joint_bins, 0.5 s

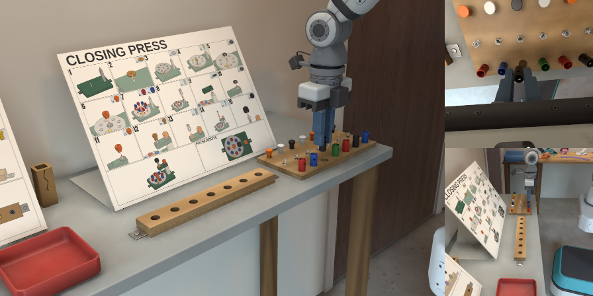R joints -23 18 120 0 42 12, 463 172 57, 1 0 -100, 20 -98 0, 14. Torso joints 398. Camera -276 777 424, 83 -42 -38, -46 -89 -3

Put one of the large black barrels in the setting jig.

85 137 100 128 146 172 0 128
